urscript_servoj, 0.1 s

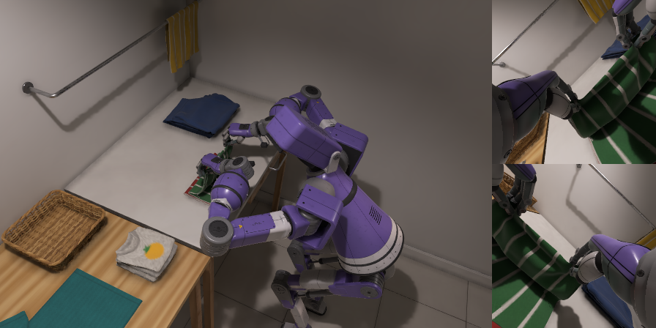R joints 134 54 -87 137 39 -77 73, 530 -103 945, 43 0 -90, 87 26 41, 0, tips 17 48 121, 25 57 126, 4 55 125, -13 50 121. L joints 134 51 -88 137 39 -78 74, 531 93 944, 43 0 -90, -87 26 -41, 0, tips 21 -47 122, 22 -60 127, 4 -47 122, -13 -49 122. Torso joints 265. Base. Camera -20 1036 2032, 27 -67 -69, -90 -42 5
servoj([2.3356, 0.9345, -1.5265, 2.3972, 0.6800, -1.3493, 1.2670]) # right
rq_move(255) # right
set_thumb([0.017, 0.048, 0.121]) # right
set_index([0.025, 0.057, 0.126]) # right
set_middle([0.004, 0.055, 0.125]) # right
set_ring([-0.013, 0.050, 0.121]) # right
servoj([2.3403, 0.8961, -1.5331, 2.3850, 0.6802, -1.3675, 1.2863]) # left
rq_move(255) # left
set_thumb([0.021, -0.047, 0.122]) # left
set_index([0.022, -0.060, 0.127]) # left
set_middle([0.004, -0.047, 0.122]) # left
set_ring([-0.013, -0.049, 0.122]) # left
set_torso([0.265])
set_base([0.000, 0.000, 0.0000])

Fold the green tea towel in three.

servoj([2.3324, 0.9371, -1.5264, 2.4023, 0.6832, -1.3471, 1.2672]) # right
set_thumb([0.019, 0.071, 0.108]) # right
set_index([0.019, 0.036, 0.116]) # right
set_middle([0.005, 0.046, 0.120]) # right
servoj([2.3397, 0.8963, -1.5332, 2.3890, 0.6849, -1.3715, 1.2877]) # left
set_thumb([0.020, -0.073, 0.106]) # left
set_index([0.019, -0.035, 0.115]) # left
set_middle([0.004, -0.044, 0.120]) # left
